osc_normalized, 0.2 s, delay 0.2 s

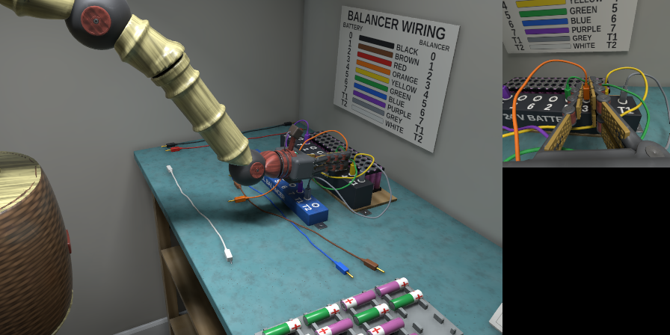R 860 -93 104, 98 10 -17, 10 -99 0, 10. Base. Camera 239 -877 576, 38 80 -45, 90 -43 0

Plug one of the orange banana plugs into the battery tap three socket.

[0.000, -0.001, -0.036, 0.000, 0.000, 0.000, 1.00, 0.000, 0.000, 0.000]
